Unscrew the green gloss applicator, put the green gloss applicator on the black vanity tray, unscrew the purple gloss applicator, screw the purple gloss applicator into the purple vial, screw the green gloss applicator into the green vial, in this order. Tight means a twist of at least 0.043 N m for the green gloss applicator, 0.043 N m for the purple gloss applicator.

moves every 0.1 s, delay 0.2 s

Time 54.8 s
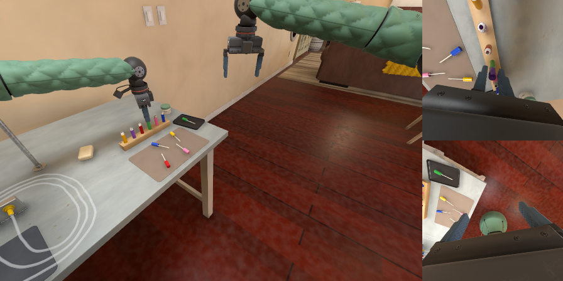C538 R524553417500600500600500508110e626517344 L423602418500600500454500589022e343531319

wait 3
L501499499500519500500e506503506
L501499499500536500486
L501498499500526500500
L500498499500509500500
hold
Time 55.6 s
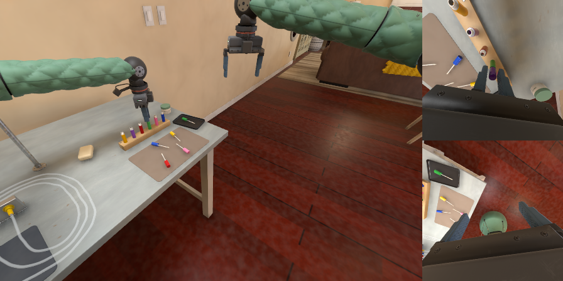C538 R524553417500600500600500508110e626517344 L423602418500600500484500599016e343531320

L500498499500497500500
L500498499500481500500
L500497499500466500504e506500506
L501497499500475500500
L501498499501492500500
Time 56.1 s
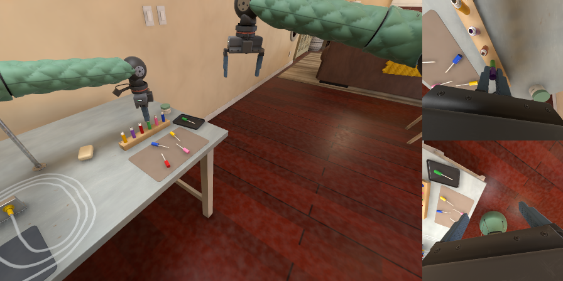C538 R524553417500600500600500508110e626517344 L423602418500600499467501594014e343531320

hold
L500499499500500500500
L500498499
hold
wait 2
L500494499
